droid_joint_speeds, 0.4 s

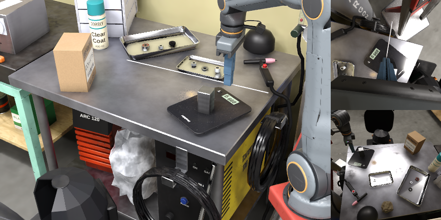R joints 85 3 113 0 64 -41, 129 -459 130, 1 -1 -100, 69 72 0, 2. Torso joints 474. Camera 679 710 916, -23 -79 -57, -95 30 -3

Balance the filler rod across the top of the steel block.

[0.07, -0.35, 0.41, 0.00, -0.06, -0.07, 1.00, 0.000]
